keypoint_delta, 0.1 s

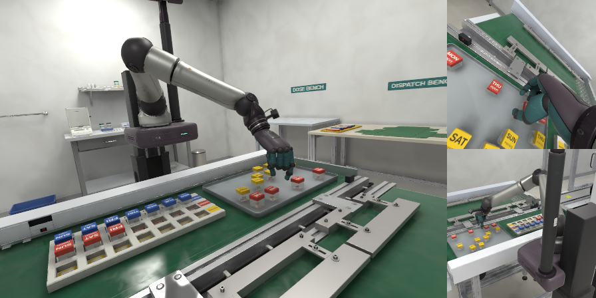R 151 221 634, 0 100 0, 60 0 -80, 21, tips 15 21 124, 15 72 125, 7 43 74, -10 40 66, -22 39 60. Base. Camera 286, -2 21 98, 100 8 0

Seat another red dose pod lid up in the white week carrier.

R549502525503499495497499503t500500500i500500500m500500500r500500500l500500500 B500500500
